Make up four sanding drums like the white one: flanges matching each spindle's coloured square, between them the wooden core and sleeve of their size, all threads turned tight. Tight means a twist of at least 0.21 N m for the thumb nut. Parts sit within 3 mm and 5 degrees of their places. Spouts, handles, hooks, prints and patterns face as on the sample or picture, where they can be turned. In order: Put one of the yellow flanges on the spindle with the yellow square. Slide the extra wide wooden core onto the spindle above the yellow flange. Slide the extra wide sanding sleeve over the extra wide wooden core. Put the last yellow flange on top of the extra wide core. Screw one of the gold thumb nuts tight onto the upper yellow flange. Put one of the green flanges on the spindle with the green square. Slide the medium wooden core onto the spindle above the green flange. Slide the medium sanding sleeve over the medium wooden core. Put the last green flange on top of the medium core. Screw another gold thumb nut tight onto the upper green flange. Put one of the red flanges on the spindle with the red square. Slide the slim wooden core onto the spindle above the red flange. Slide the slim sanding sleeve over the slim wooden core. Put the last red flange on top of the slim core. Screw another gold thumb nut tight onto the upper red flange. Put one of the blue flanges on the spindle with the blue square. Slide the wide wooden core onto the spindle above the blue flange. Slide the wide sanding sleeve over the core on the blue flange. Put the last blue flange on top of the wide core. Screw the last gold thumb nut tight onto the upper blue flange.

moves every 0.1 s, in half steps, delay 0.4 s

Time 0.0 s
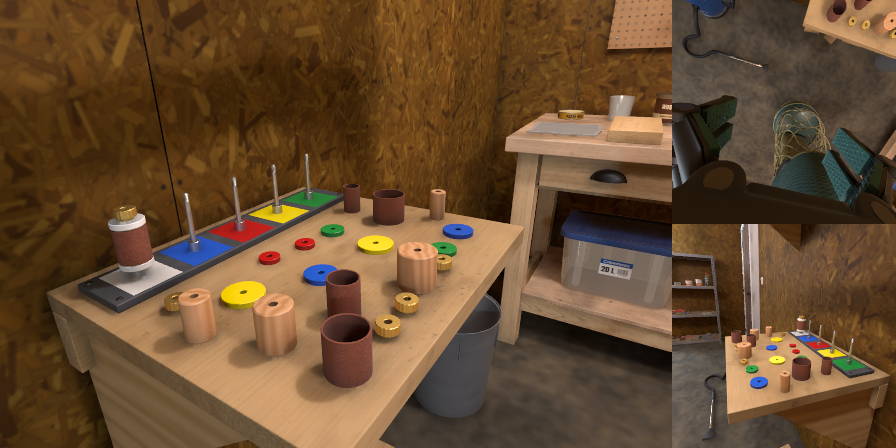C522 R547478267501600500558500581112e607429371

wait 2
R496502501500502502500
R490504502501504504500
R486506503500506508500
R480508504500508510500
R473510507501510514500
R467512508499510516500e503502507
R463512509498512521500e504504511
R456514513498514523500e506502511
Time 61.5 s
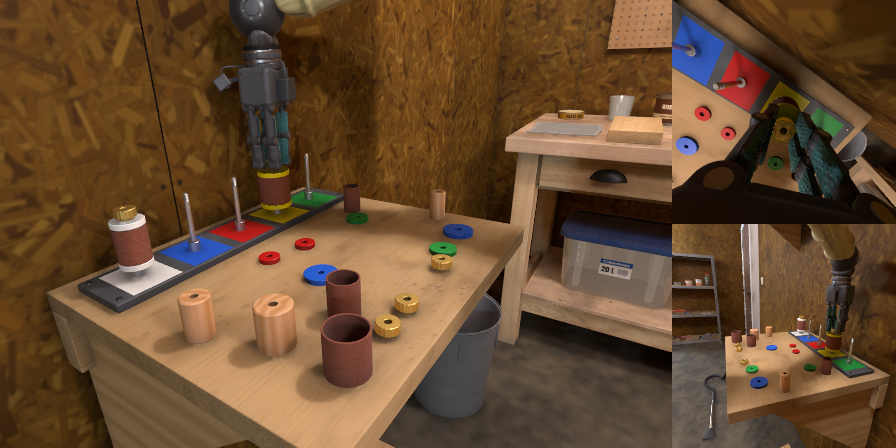C522 R468543434500600500541500591026e584454424

R502498498500612500500
R502498498500612500500e488472472
R502498498500612500500
R502498498500612500500e485472466
R502498498500608500500
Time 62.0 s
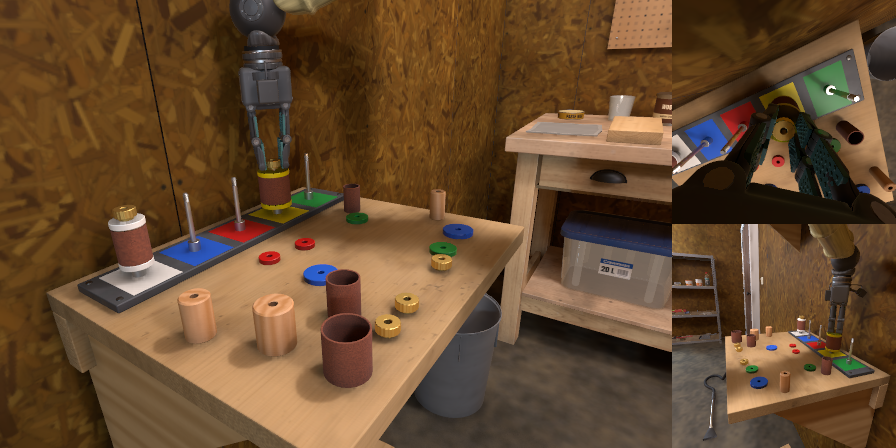C522 R469543435500600500599500513026e582447418

R499498496500596500500e483478467
R499498496500570500500
R500498498500532500500
hold
hold
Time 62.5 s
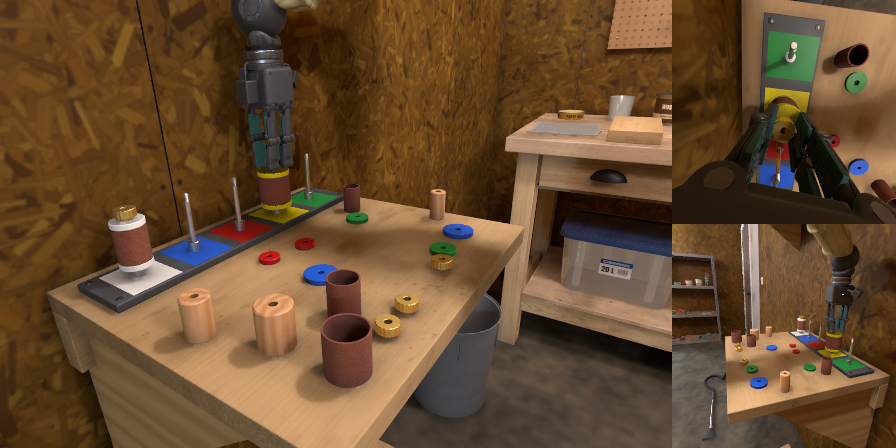C522 R469544435500600499562500422026e578440410

R500496498500500500510
hold
hold
hold
R502500500500494500500
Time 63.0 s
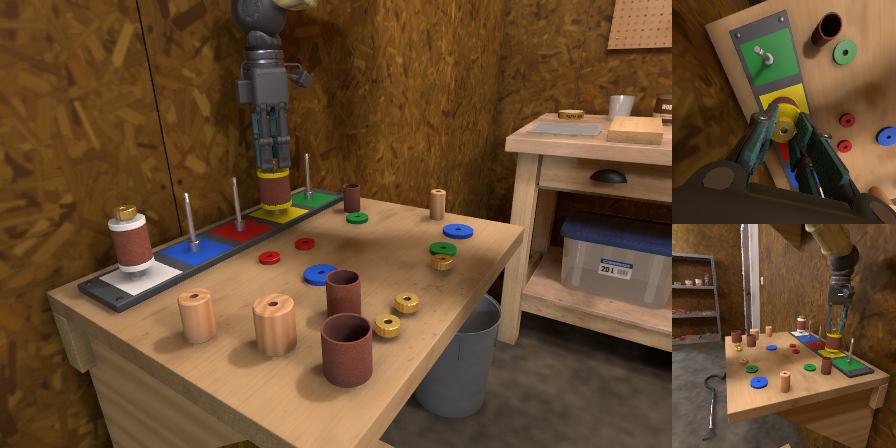C522 R469544434500600500535500406026e576437406

R502500500502464500500
R500500500502430500500e511518526
R500500500500406500500
R500500500500394500500e516530540
R498500500502390500500
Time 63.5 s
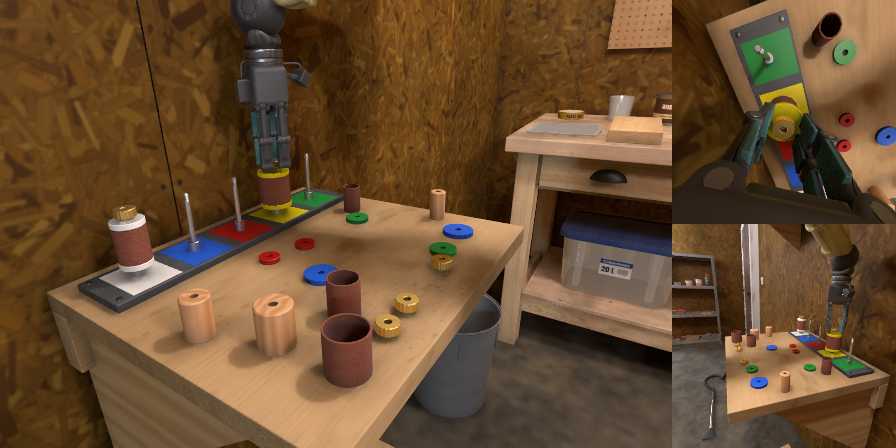C522 R469543434500600500536500407036e577437406

R498498498502388500500e514530532
R500498498500390500500
R500500500500388500500
R500500500500388500500e511528526
R499500496502388500500
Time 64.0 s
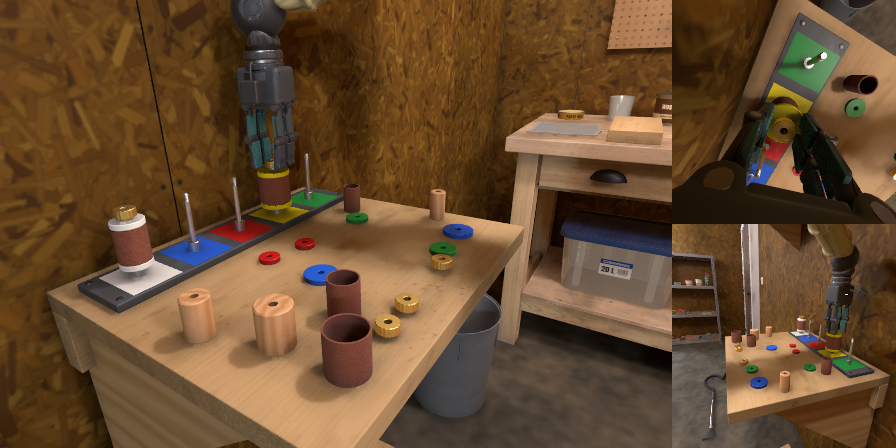C522 R469544435500600500590500456036e580443414

R499500496502392500500e508526521
R499498496500392500500
R500498498500392500500e508524519
R500500498502394500500
R500498498502394500500e505524515
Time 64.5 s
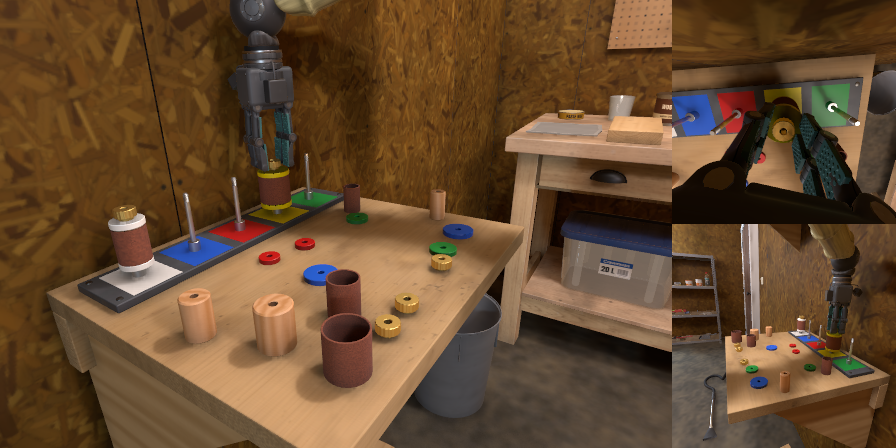C522 R468543435500600500584500555036e584451421

R501498496500394500500
R502500498500394500500
R502500498502392500500e505520513
R499498496502394500500
R502500498500394500500e505522513
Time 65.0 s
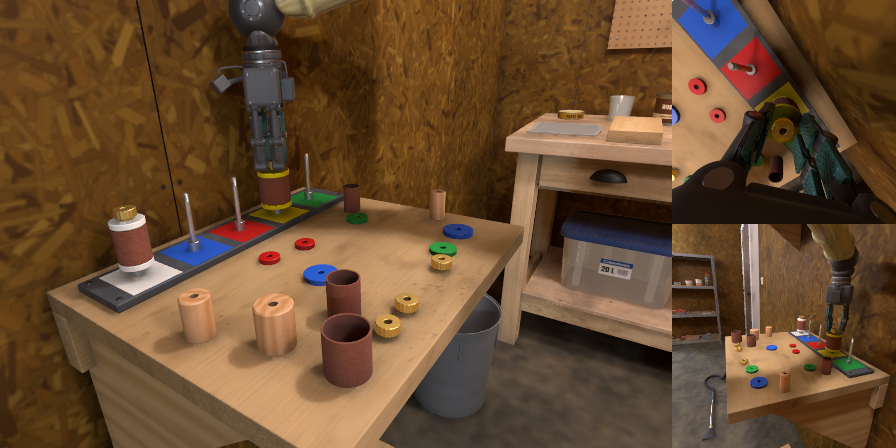C522 R468543434500600500489500599036e585457426

R502498498500398500500
R502500500500406500500
R502498498500430500500e503514507
R502500498500466500500
hold
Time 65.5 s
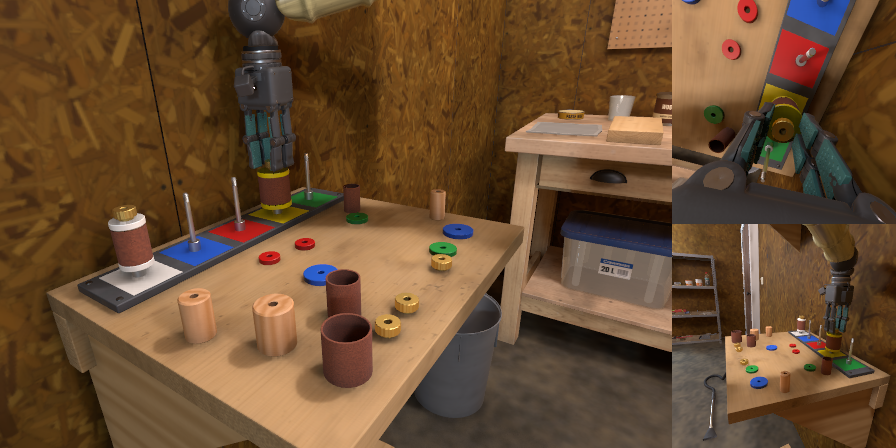C522 R468543434500600500411500546036e587462429

hold
R500498498502502500481
hold
R500498498500500500500
hold
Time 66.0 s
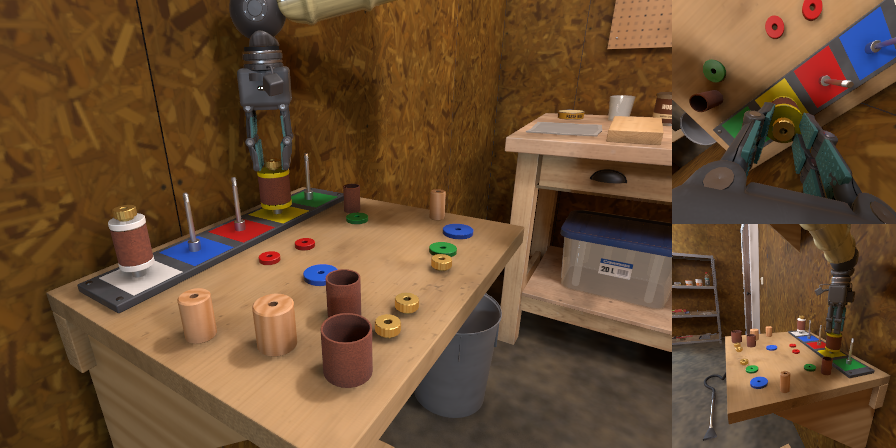C522 R469544434500600499400500497036e588465431

R500498498500520500500
R500498498500554500500
R498498498500582500500e493474485
R498498498500598500500
R498498498500604500500
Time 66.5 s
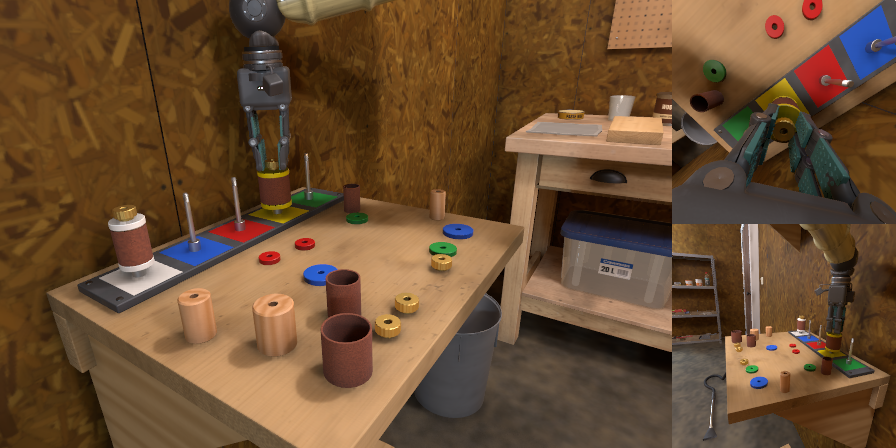C522 R469544434500600500400500497026e588465431

R498498498500606500500
R498498498500608500500
R498498500500606500500
R498498500500608500500e492476481
R498498500500608500500
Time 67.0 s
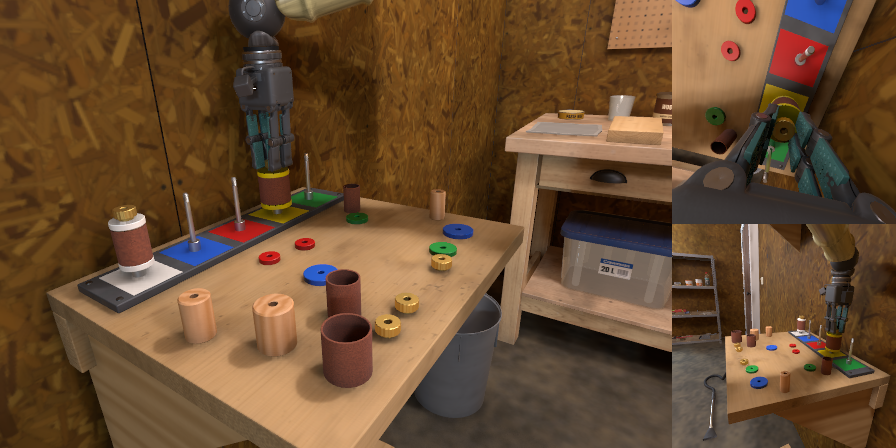C522 R468544434500600500424500565025e586459427

R498498500500608500500e492478481
R498498500500608500500
R500498500500610500500
R500498500500612500500e489472474
R500498500500612500500
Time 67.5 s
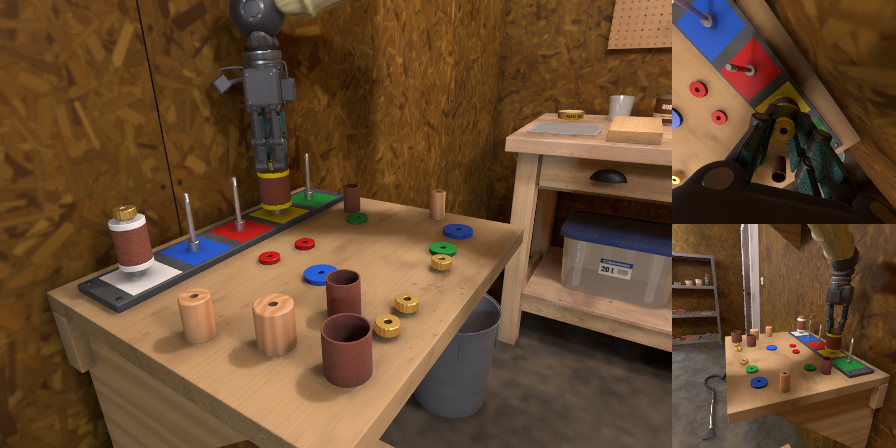C522 R468544434500600500513500599025e584452422

R500496500500612500500e486474472
R500496498500612500500
R500496498500612500500e485474466
R500496498500612500500
R502496498500612500500e482472461
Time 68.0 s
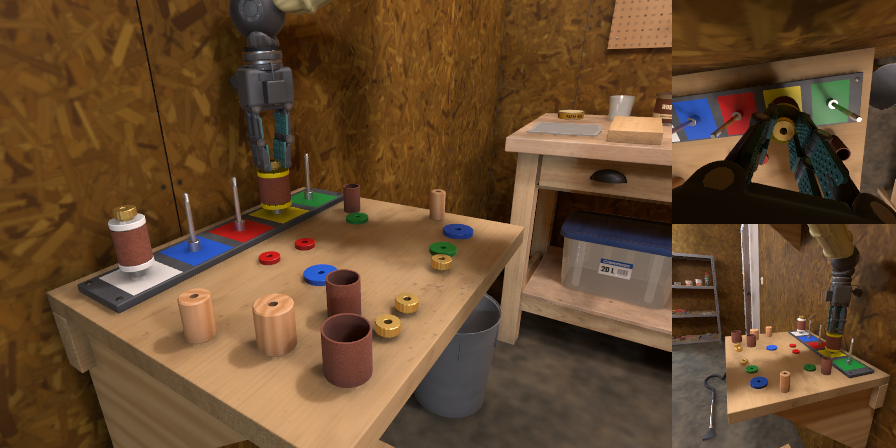C522 R469544435500600499591500541025e581445416

R502496498500610500500
R499496496500600500500e480478461
R499496496500584500500
R500496498500548500500
hold
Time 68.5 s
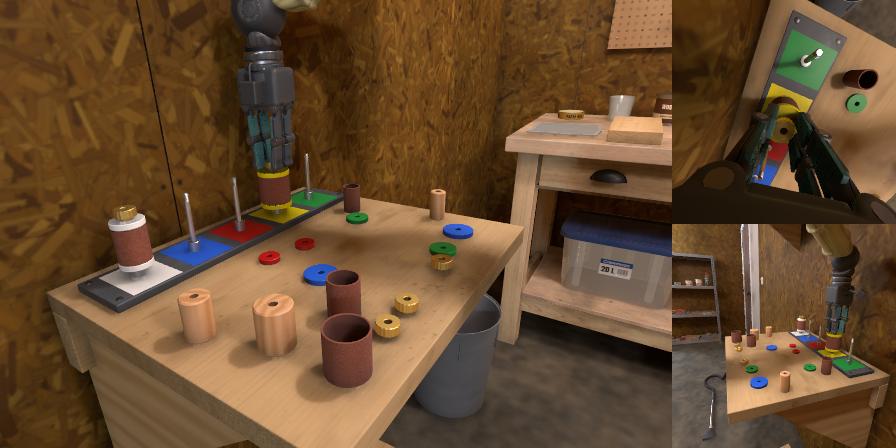C522 R469544435500600499581500442025e577438407

hold
R500496498500500500510
hold
hold
hold
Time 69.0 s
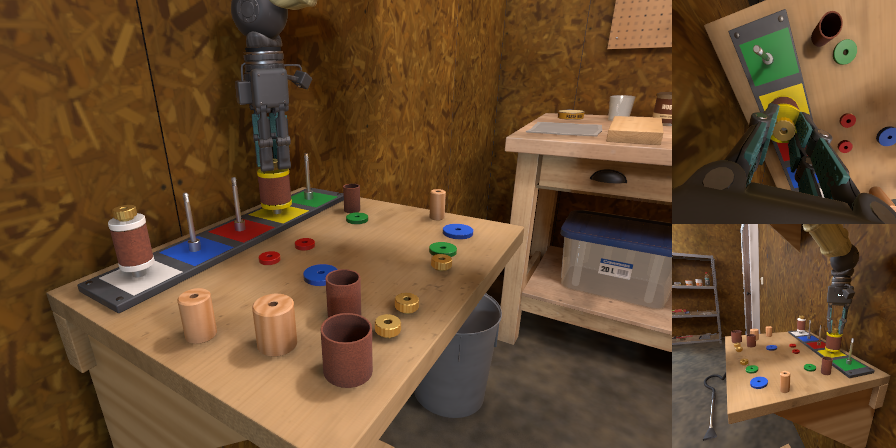C522 R469544435500600500535500406025e573434400

hold
R502500500502476498500
R502500500502442500500e512514528
R500500500500414500500
R500500502500398500500
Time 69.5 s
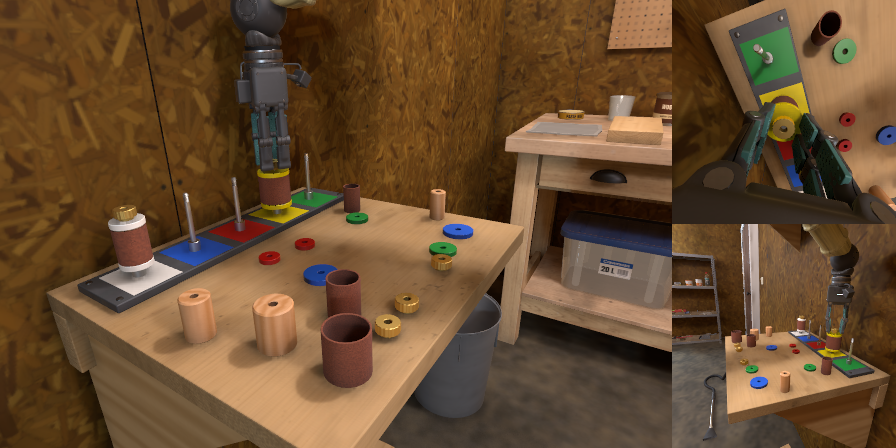C522 R469544434500600500535500406036e573434400

R500500500500392500500e520526541
R499500496500388500500
R500498500502388500500e517528537
R498498500502388500500
R498500498500390500500e515530534
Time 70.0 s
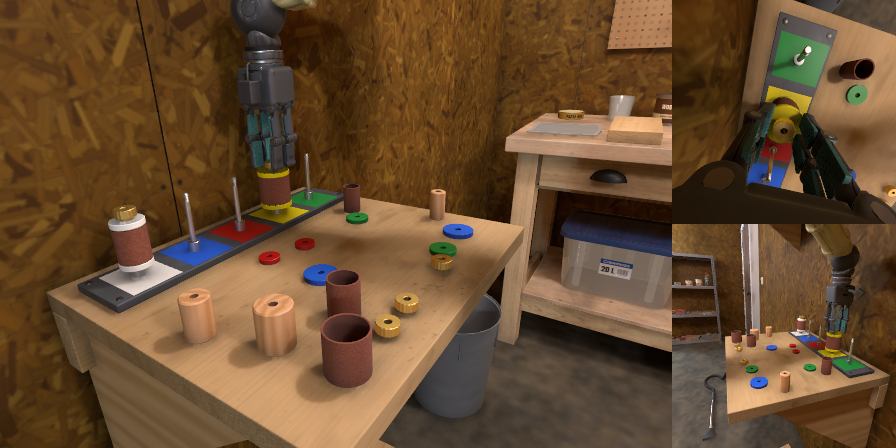C522 R469544435500600500586500448036e576438406

R499500496500388500500
R500500500500388500500
R500498498500388500500e511528526
R499500496502390500500
R500500498502392500500e510526522
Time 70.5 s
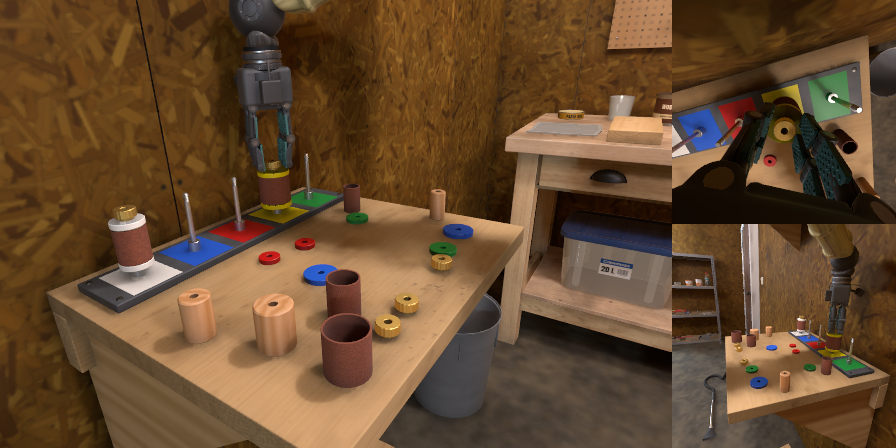C522 R468544435500600500588500547036e581445416

R500498498500392500500
R502498498500392500500
R501500496502392500500e508526519
R499498496502394500500
R502500498500394500500
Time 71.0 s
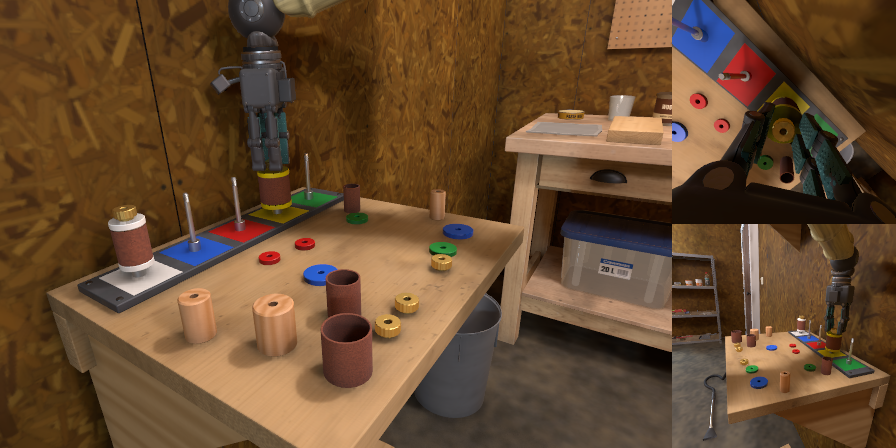C522 R468544434500600500506500600036e584452422

R502500498500394500500e507520515
R502500498500396500500
R502498498500404500500
R502498498500420500500e504516509
R502498498500456500500
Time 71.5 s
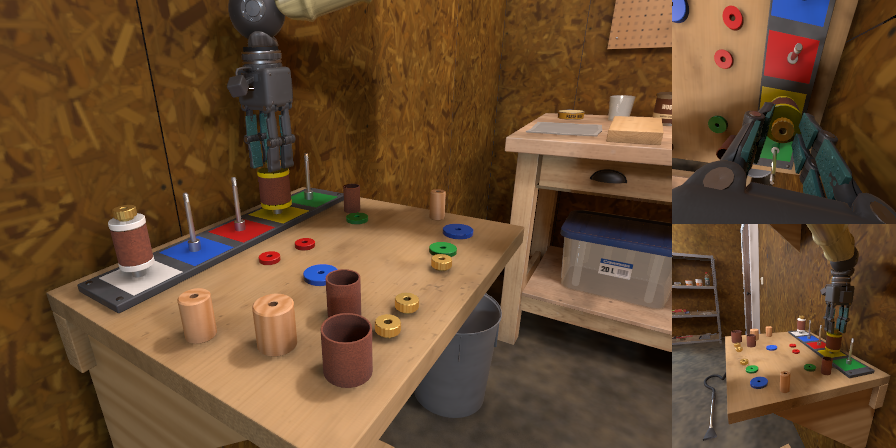C522 R468544434500600500419500559036e586458427

hold
hold
R500500498502500500481
hold
hold
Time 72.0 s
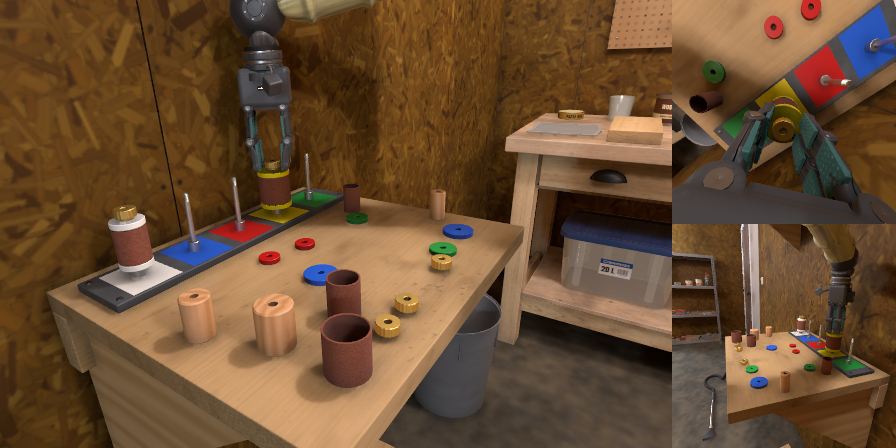C522 R469544434500600499400500498036e587462429

R500498498
R500498498500510500500
R500498498500542500500
R498498498500576502500e497490494
R498498498500596502500
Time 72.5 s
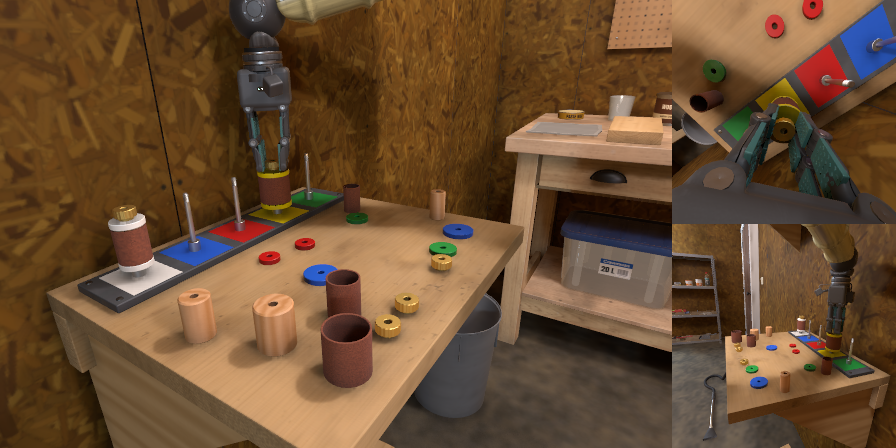C522 R469544434500600500400500497026e587462429

R498498498498602502500
R498498498498606500500e493482487
R498498498500608500500
R498498500500608500500
R498498500500606500500e493478483
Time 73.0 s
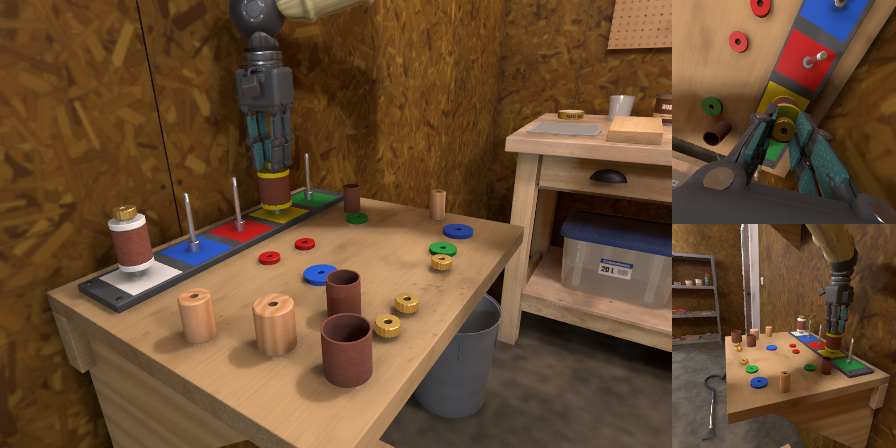C522 R469544434500600500415500552026e586460428

R498498500500606500500
R498498500500606500500e492478481
R498498500500608500500
R498498500500610500500e492478479
R500498500500612502500
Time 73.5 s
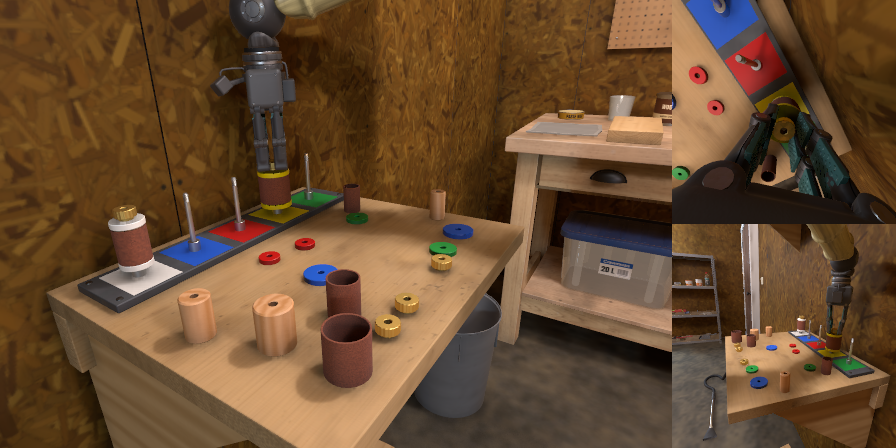C522 R468544434500600500487500599026e584454424

R500498500500612502500
R500498500500612500500e486474472
R500498500500612500500
R500496498500612500500
R500496498500612500500e485474466
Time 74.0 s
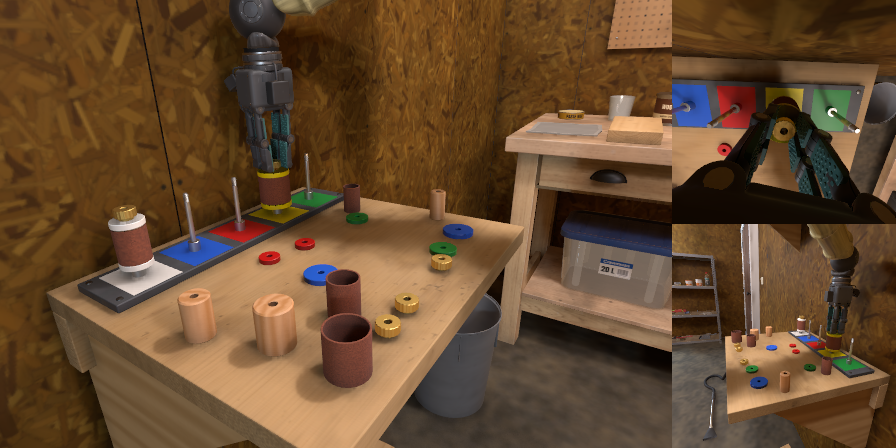C522 R469544434500600500583500556026e582448418

R502496498500612500500
R502496498500610500500
R502496498500604500500e482476461
R499496496500592500500
R500496498500560500500
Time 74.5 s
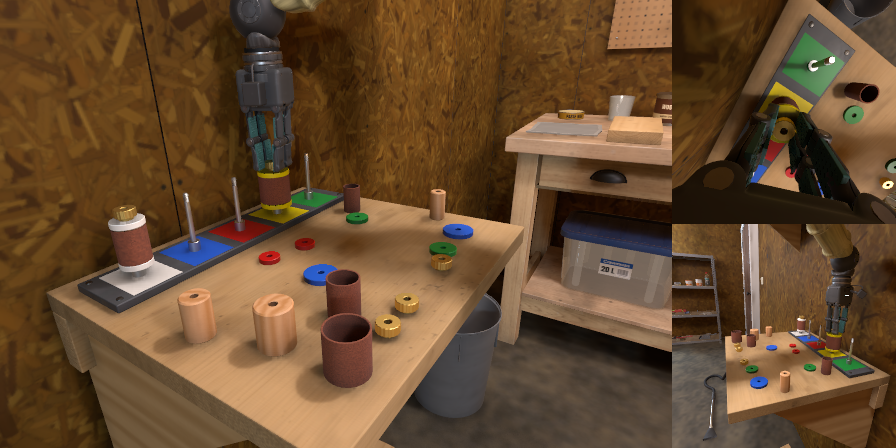C522 R469544435500600500590500456026e578441410

hold
R500496498500504500500
hold
R500496498500500500510
hold
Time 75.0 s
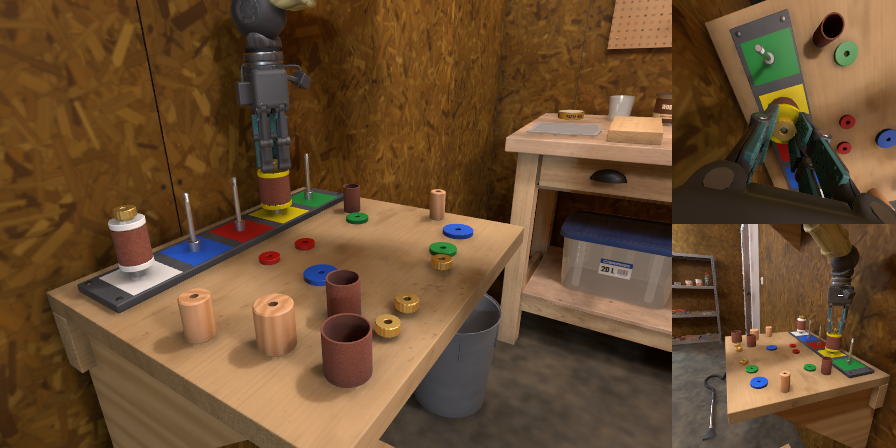C522 R469544435500600500535500406026e573435401

hold
hold
R502500500500498500500
R502500500500470500500
R500500500502436500500e516514529
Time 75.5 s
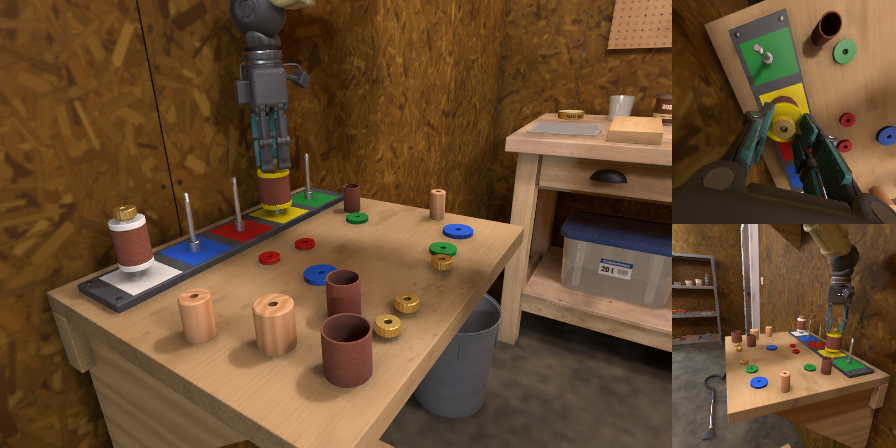C522 R469544434500600500535500406036e573435400

R500500500502410500500
R500500500500396500500
R500500498500390500500e520526541
R500498500500388500500
R500498500500388500500e517530537
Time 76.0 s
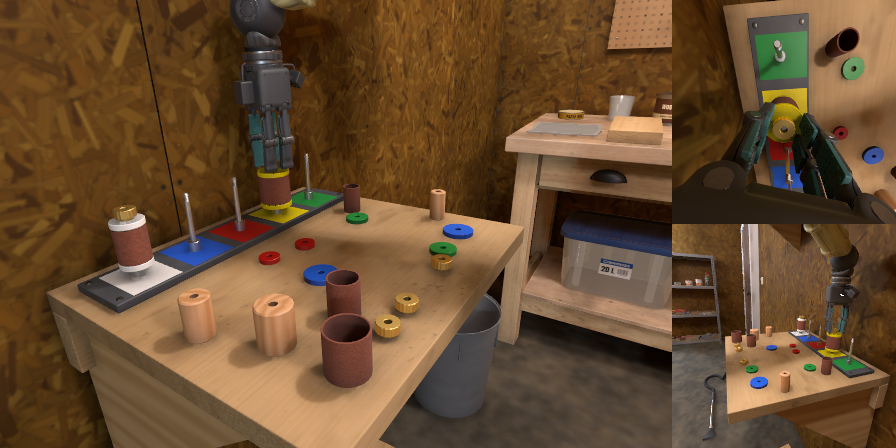C522 R469544434500600500562500422036e575436403

R498500498502388500500
R500500498502388500500e514528532
R499498496500388500500
R500498498500388500500
R500500500500390500500e511528524
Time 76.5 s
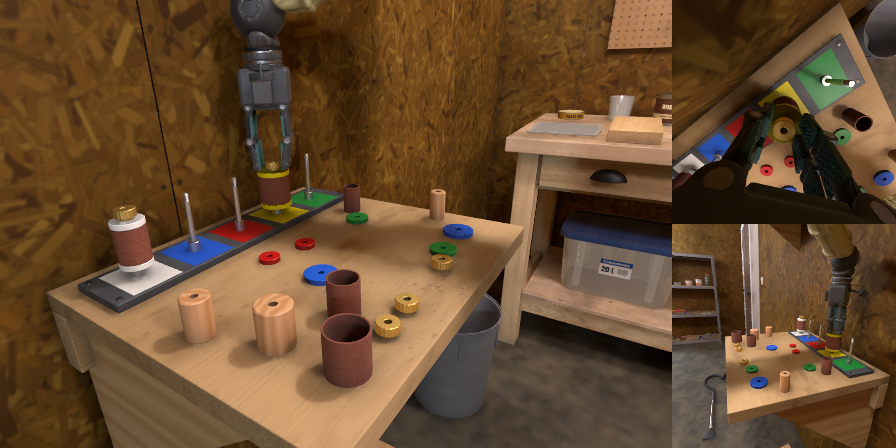C522 R469544435500600500599500512036e580443413

R499500496500392500500
R500500498502392500500e510528522
R500498498502394500500
R502500498500394500500
R499500496500392500500e507524517
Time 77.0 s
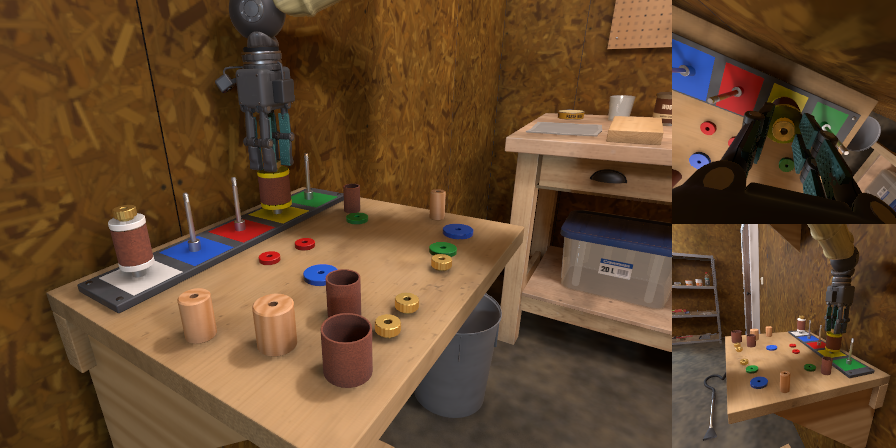C522 R468544434500600500540500592036e583450421

R501498496502394500500
R502500498500394500500
R501498496500392500500e507522515
R502498498502398500500
R502500498502404500500
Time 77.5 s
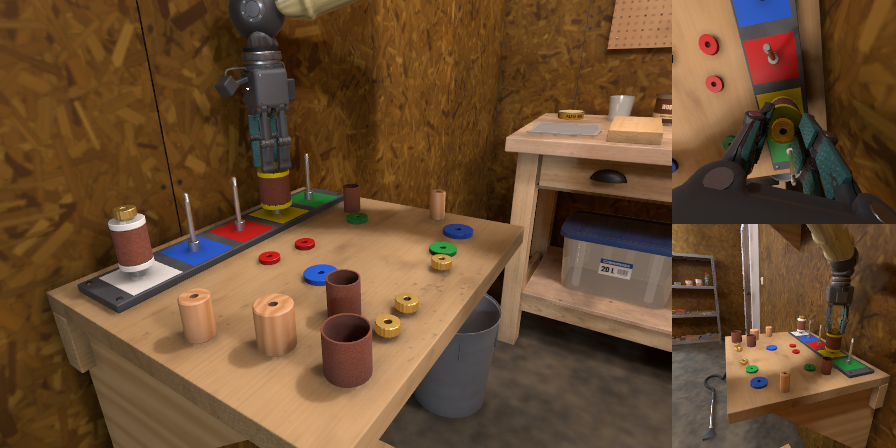C522 R468544434500600500445500584036e585456426

R502500498500428500500e504514509
R502498498500464500500
R500498500500490500500
hold
R500498498500500500481
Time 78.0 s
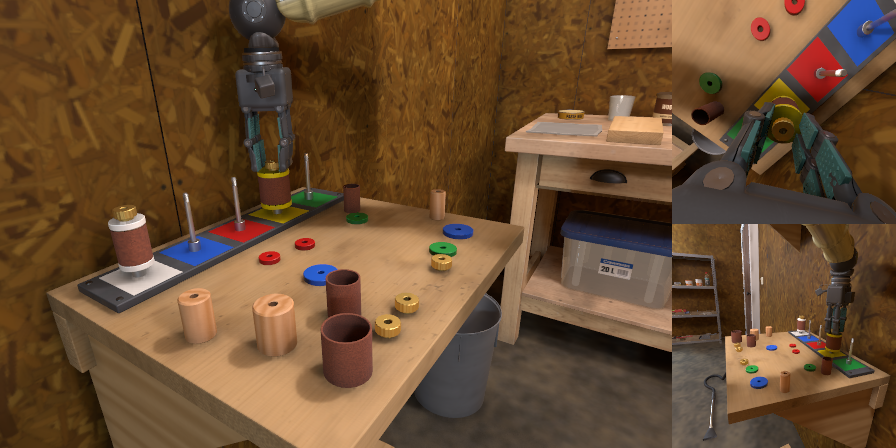C522 R468544434500600500400500507036e587461429

hold
hold
hold
R500500498500514500500
R500500498500542500500
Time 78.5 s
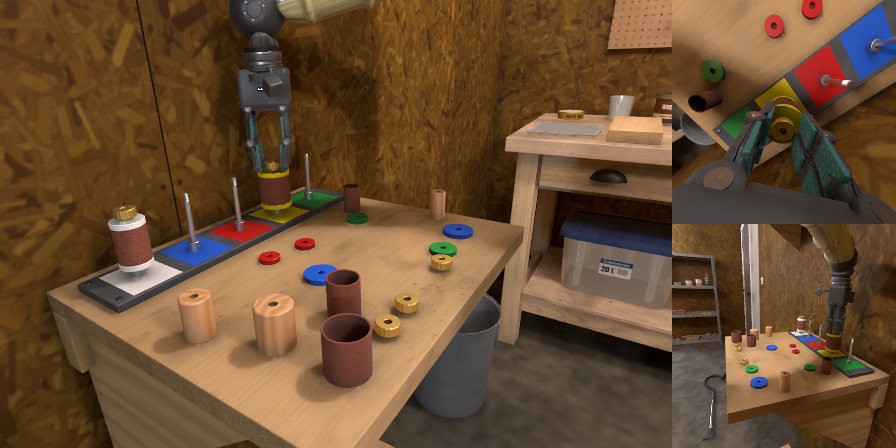C522 R469544434500600500400500497027e587462429

R500500498500568500500e497490494
R498500498500590500500
R498500498500602500500e494486489
R498500498500606500500
R498500498500608500500
